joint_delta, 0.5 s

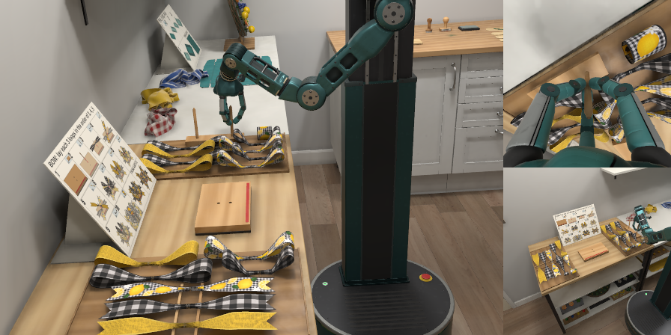R joints 102 38 87 -28 -95 -142, -83 -497 945, 0 0 -100, 87 50 0, 7, tips 0 -11 153, 11 6 153, -11 6 153. Torso joints 669. Base. Camera 1772 -385 1633, -91 -3 -42, 0 100 -7

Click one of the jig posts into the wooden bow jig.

R497540526494441470493t500513492i482490488m518490488 B500500500
